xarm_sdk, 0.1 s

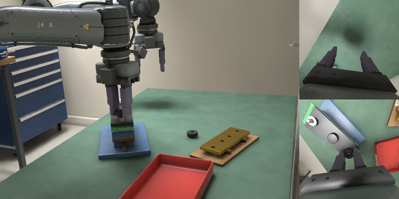R 260 -117 973, 0 0 -100, 80 -60 0, 27. L 374 220 1002, 0 0 -100, 100 0 0, 72. Base. Camera 258 -910 1237, 9 95 -29, 99 -11 -6
right.set_servo_cartesian([259.7, -117.2, 973.4, 180.0, 0.1, 53.4])
right.set_gripper_position(243)
left.set_servo_cartesian([374.4, 220.0, 1002.0, 179.8, -0.2, 89.8])
left.set_gripper_position(651)
base.move(0.0, 0.0, 0.0)

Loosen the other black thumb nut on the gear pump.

right.set_servo_cartesian([259.6, -117.2, 973.3, 180.0, 0.1, 53.3])
right.set_gripper_position(342)
base.move(-0.1, -0.2, 0.0)
